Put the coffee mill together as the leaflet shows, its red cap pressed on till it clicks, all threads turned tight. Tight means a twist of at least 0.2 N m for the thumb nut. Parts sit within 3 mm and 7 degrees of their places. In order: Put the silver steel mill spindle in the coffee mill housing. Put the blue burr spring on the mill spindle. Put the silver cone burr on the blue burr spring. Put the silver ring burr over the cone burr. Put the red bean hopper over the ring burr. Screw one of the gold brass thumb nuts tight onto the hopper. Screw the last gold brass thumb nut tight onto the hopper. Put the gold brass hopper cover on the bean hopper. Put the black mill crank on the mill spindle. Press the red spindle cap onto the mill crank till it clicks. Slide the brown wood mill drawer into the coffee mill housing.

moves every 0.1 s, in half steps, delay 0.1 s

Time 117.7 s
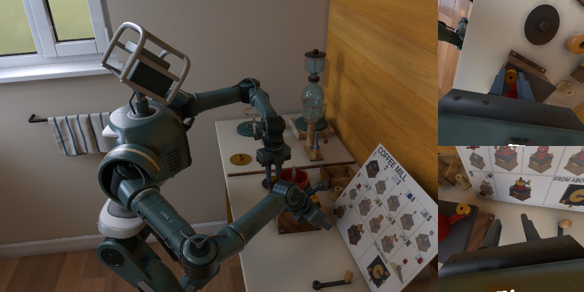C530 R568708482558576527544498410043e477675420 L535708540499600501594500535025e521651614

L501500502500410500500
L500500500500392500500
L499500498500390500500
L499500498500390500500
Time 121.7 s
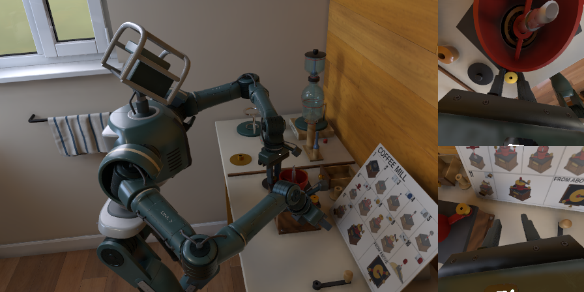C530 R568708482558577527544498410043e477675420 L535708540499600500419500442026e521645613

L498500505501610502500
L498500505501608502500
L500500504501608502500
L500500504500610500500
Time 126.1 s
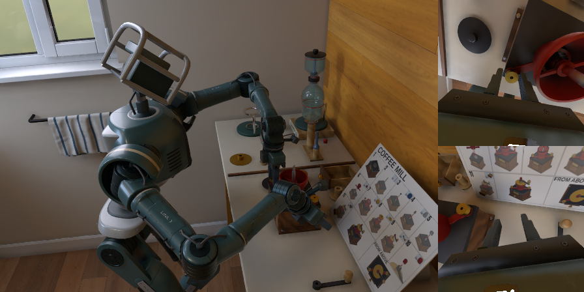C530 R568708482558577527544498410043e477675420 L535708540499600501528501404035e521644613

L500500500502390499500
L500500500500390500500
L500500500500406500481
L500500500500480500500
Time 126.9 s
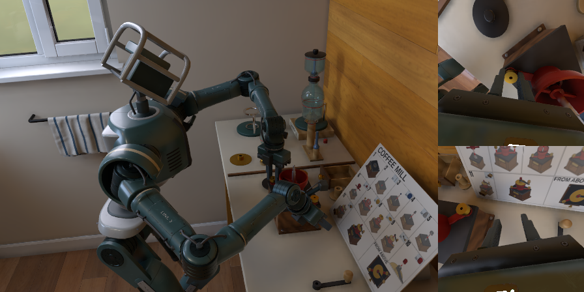C530 R568708482558577527544498410043e477675420 L535708540499600501562501421025e521643613

L498500501501610502500
L498500501501610502500
L496500501501610502500e500504504
L497500503501610502500
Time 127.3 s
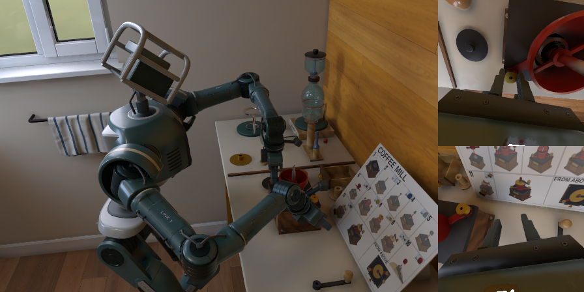C530 R568708482558577527544498410043e477675420 L535708540499600501476501403025e521645613

L497500503501610502500
L497500503501610502500
L497500503501610502500
L498500505501610502500e499502503
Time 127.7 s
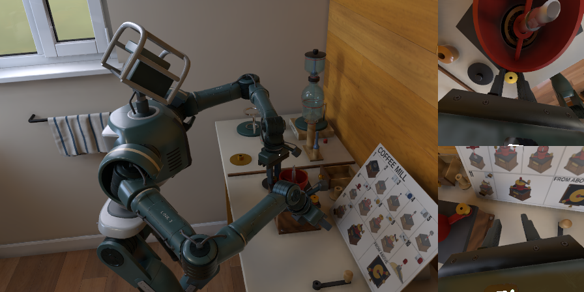C530 R568708482558577527544498410043e477674420 L535708540500600501414500450025e521647613

L498500505501610502500
L500500504501610502500
L500500504501610502500
L500500504501610502500
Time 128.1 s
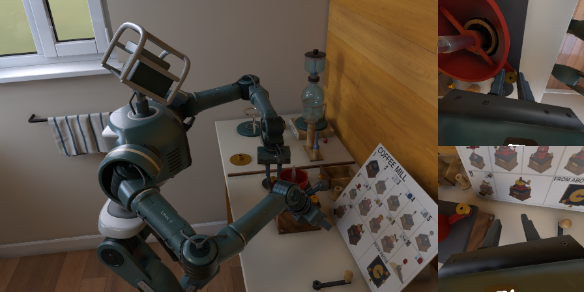C530 R568708482558577527544498410043e477675420 L535708540500600500402499518025e521647613

L500500504501610502500
L500500504501610502500e500500500
L501500504502608499500
L501500504502608499500
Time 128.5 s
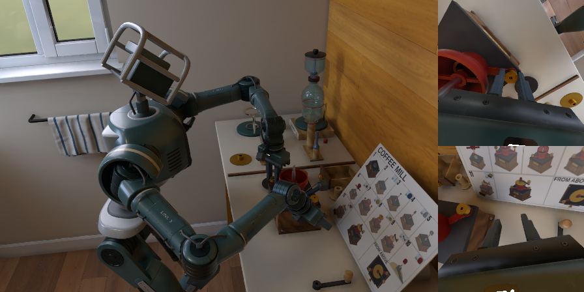C530 R568708482558576527544498410043e477675420 L535708540499600500454499589025e521648614

L501500504500610500500
L501500504501610502500
L501500504500610500500
L501500502500608500500e500500500
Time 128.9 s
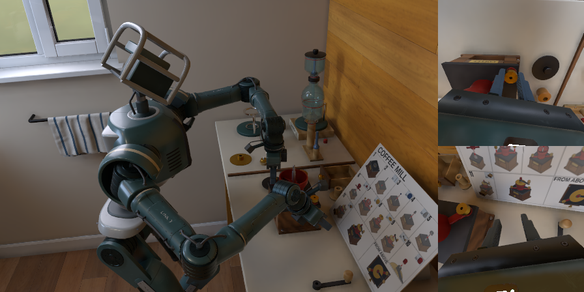C530 R568708482558576527544498410043e477675420 L535708540499600500523500597025e521650614

L501500502500608500500
L501500502500610500500
L501500502500602500500
L501500502500564500500
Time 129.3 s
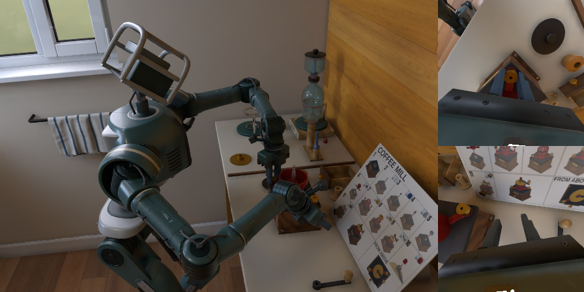C530 R568708482558577527544498410043e477675420 L535708540499600500586500552025e521650614

L500500500500524500500
hold
hold
L500500500500456500510
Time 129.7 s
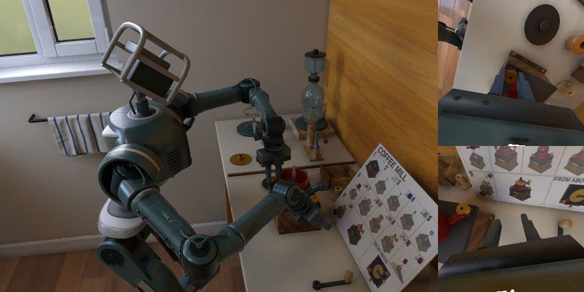C530 R568708482558577527544498410043e477675420 L535708540499600501594501535025e521651614

L500500500500410500500e499492503
L501500502500392500500
L501500502502392499500
L501500502502390499500
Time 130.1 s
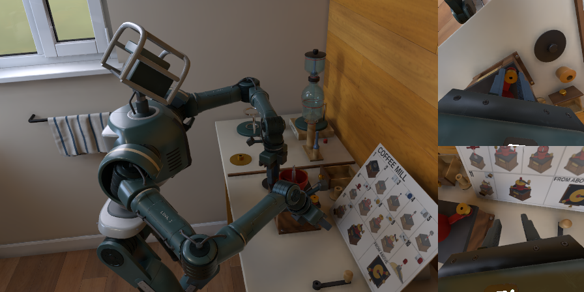C530 R568708482558576527544498410043e477675420 L535708540499600500557500582025e521650614

L501500502500390500500
L500500500500390500500e499488498
L500500500500390500500
L502500499500392500500
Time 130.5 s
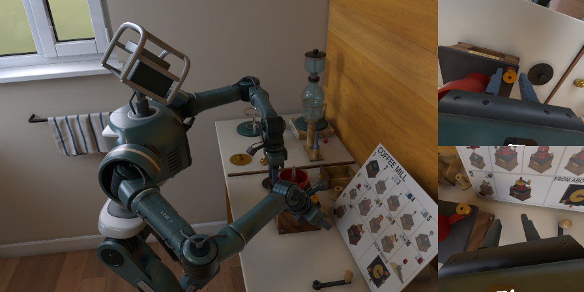C530 R568708482558577527544498410043e477675420 L535708540499600501479499598035e521649614

L500500500500392500500
L500500500502390499500
L500500500502390499500
L500500500499392498500
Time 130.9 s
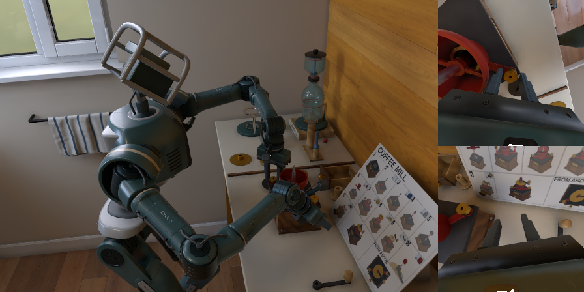C530 R568708482558576527544498410043e477675420 L535708540499600501415498553035e521648614

L500500500499392498500e499488498
L500500500500390500500
L499500498500390500500
L500500500500390500500
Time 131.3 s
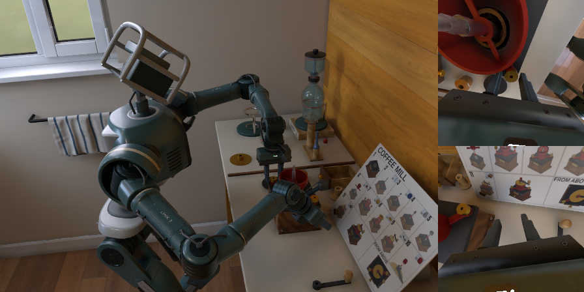C530 R568708482558576527544498410043e477674420 L535708540499600501403499475035e521646614

L500498500500392500500
L500500500502392499500
L500500500502392499500e499488498
L500500500500390500500
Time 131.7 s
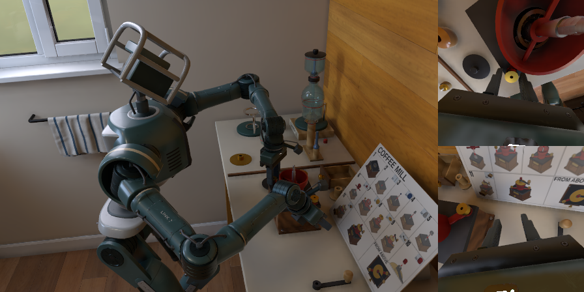C530 R568708482558577527544498410043e477674420 L535708540499600501459500409035e521645613

L500500500500390500500
L500500500500392500500
L500500500502392499500
L500500500502390499500e498488501
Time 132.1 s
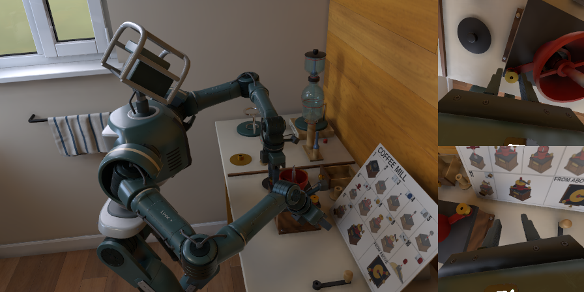C530 R568708482558577527544498410043e477674420 L535708540499600501537501407035e521644613

L500500500500390500500
L500500500499390498500
L500500500500406500480
L500500500500480500500
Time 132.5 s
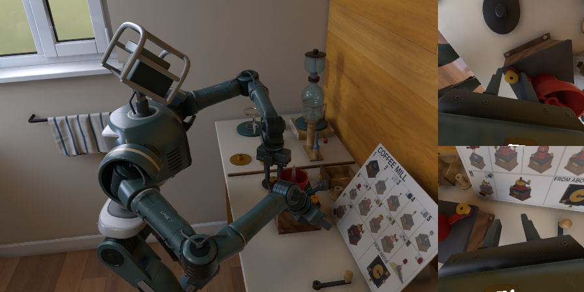C530 R568708482558577527544498410043e477675420 L535708540499600500588501453035e520642613

L500500500500562500500
L498500501500602500500e501504497
L498500501500610500500
L498500501501610502500
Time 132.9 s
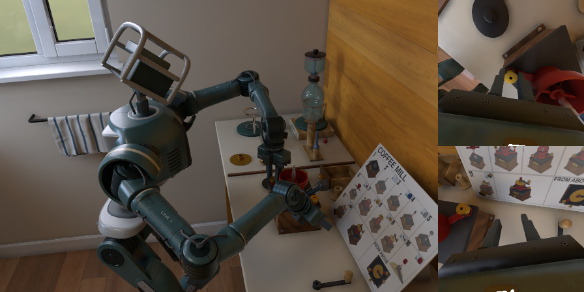C530 R568708482558577527544498410043e477675420 L535708540499600500562501421025e520643613

L498500501501610502500
L496500501500610500500
L496500501500610500500e500502500
L497500503501610502500
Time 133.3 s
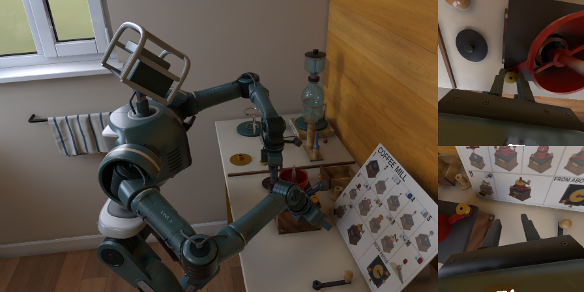C530 R568708482558577527544498410043e477675420 L535708540500600500476500403025e521645613

L497500503501612502500
L497500503501610502500
L497500503501610502500
L498500505501610502500
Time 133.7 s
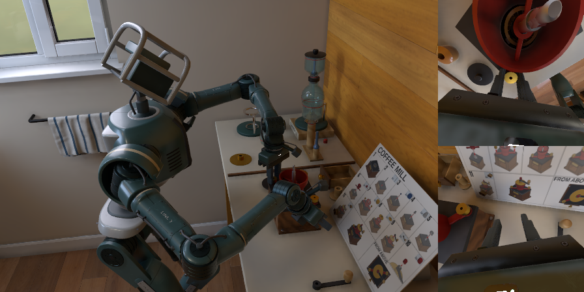C530 R568708482558577527544498410043e477675420 L535708540499600500419500441025e521646613

L498500505501610502500e500502500
L498500505501610502500
L500500504501610502500
L500500504501610502500
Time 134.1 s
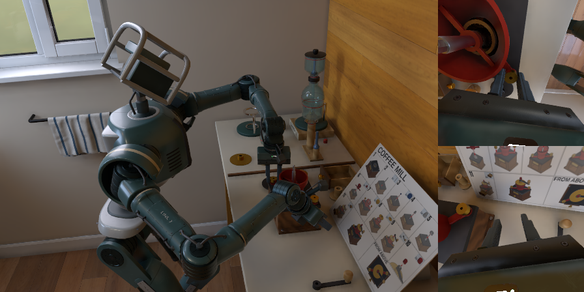C530 R568708482558576527544498410043e477675420 L535708540499600500404499528025e521648613

L500500506503610501500
L500500506502610499500
L502500506500610500500e499498503
L501500504500610500500
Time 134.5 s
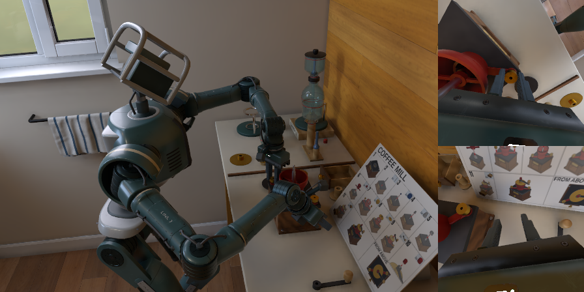C530 R568708482558576527544498410043e477675420 L535708540499600500454499589025e521649614

L501500504500610500500
L501500504500610500500
L501500504500610500500
L503500503500610500500
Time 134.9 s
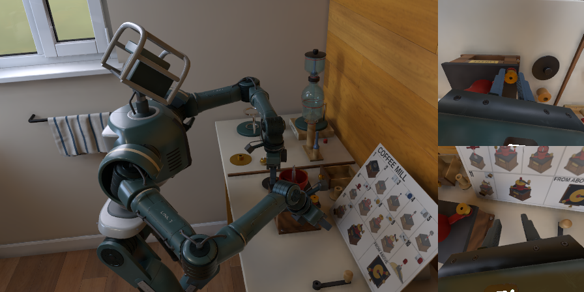C530 R568708482558576527544498410043e477675420 L535708540499600500523500597025e521650614

L503500501500610500500
L503500501500608500500e500498500
L501500502500602500500
L501500502500564500500
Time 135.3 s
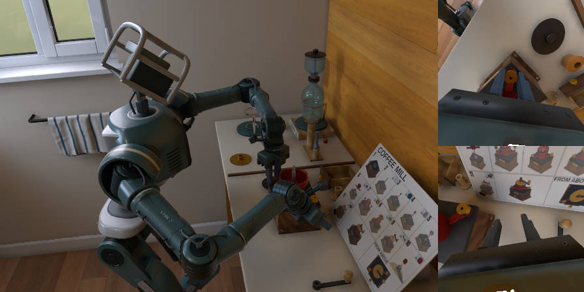C530 R568708482558576527544498410043e477675420 L535708540499600501586500552025e521650614

L500500500500524500500
hold
hold
L500500500500456500510
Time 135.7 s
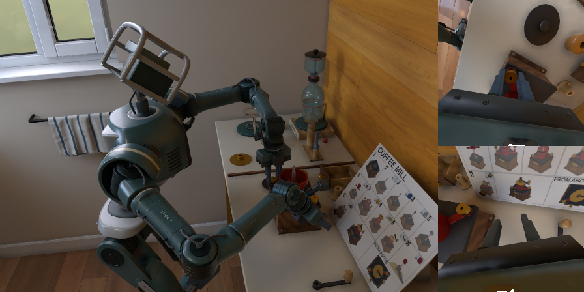C530 R568708482558577527544498410043e477675420 L535708540499600501594500534025e521651614

L500500500500410500500
L500500500500392500500
L500500500500392500500e499492503
L500500500500390500500
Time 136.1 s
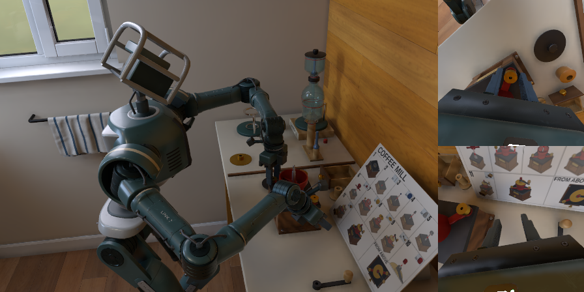C530 R568708482558577527544498410043e477674420 L535708540499600501557500582035e521651614

L500500500500390500500
L500500500500392500500
L500500500500392500500
L500500500502390499500e500490496
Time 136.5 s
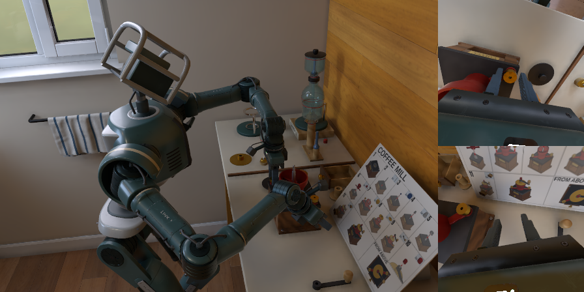C530 R568708482558577527544498410043e477674420 L535708540499600501471499596035e521650614

L500500500502390499500
L500500500500390500500
L500500500499390498500
L500500500499392498500
